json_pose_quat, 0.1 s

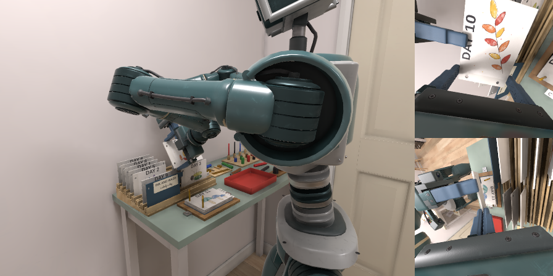R 427 -233 236, -52 25 -82, 73 -36 -58, 2. L 419 -163 196, 74 -35 -57, -52 25 -82, 105. Base. Camera 62 627 452, 27 -93 -23, -96 -28 -1
{"right": {"position": [0.427, -0.233, 0.236], "rotation": [0.255, -0.807, -0.507, 0.164], "gripper": 0.002}, "left": {"position": [0.419, -0.163, 0.196], "rotation": [0.247, -0.472, 0.751, -0.390], "gripper": 0.105}, "base": [0.000, 0.000, 0.000]}

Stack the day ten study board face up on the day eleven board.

{"right": {"rotation": [0.256, -0.806, -0.507, 0.164], "gripper": 0.000}, "left": {"rotation": [0.243, -0.474, 0.752, -0.389], "gripper": 0.096}}
